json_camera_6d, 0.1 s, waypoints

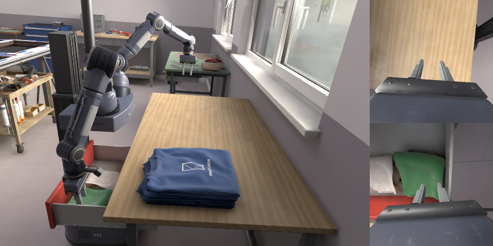R -390 282 960, -6 85 52, -2 52 -86, 30. L 14 -343 1759, -6 100 -1, -100 -6 -2, 40. Base. Camera 1421, 7 -91 -41
{"right": {"position": [-0.390, 0.282, 0.960], "rotation": [0.998, 0.061, 0.013, -0.020, 0.517, -0.856], "gripper": 0.030}, "left": {"position": [0.014, -0.343, 1.759], "rotation": [0.020, -0.007, -1.000, -0.998, -0.061, -0.020], "gripper": 0.040}, "base": [0.000, 0.000, 0.000]}

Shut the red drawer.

{"right": {"position": [-0.388, 0.242, 0.953], "rotation": [0.998, 0.061, 0.013, -0.020, 0.517, -0.856], "gripper": 0.030}, "left": {"position": [0.014, -0.343, 1.759], "rotation": [0.020, -0.009, -1.000, -0.998, -0.061, -0.020], "gripper": 0.040}, "base": [0.000, 0.000, 0.000]}
